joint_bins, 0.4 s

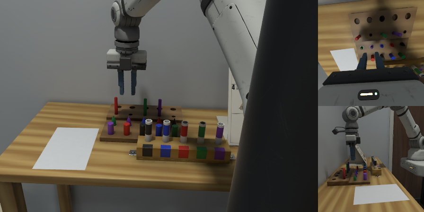R joints -25 40 77 0 64 28, 631 265 130, -1 -1 -100, -6 -100 1, 23. Torso joints 417. Base. Camera -177 219 463, 90 -6 -43, -4 -100 4

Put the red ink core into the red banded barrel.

124 163 72 128 150 132 54 128 128 128 128
